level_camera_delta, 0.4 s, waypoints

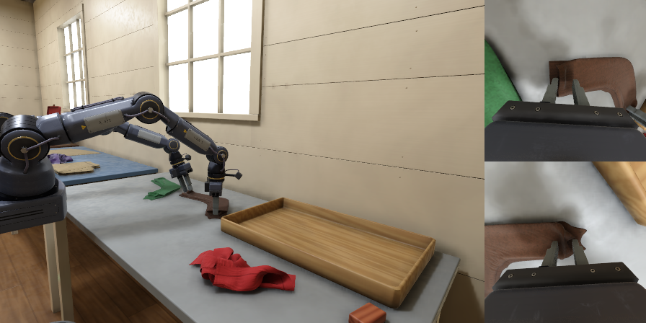R -95 383 1083, -1 100 0, 4 0 -100, 28. L -258 375 1356, 36 93 -9, 77 -35 -53, 28. Base. Camera 1208, 0 17 99, 100 -3 0

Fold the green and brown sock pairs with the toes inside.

R498499501 L499499500 B500500500
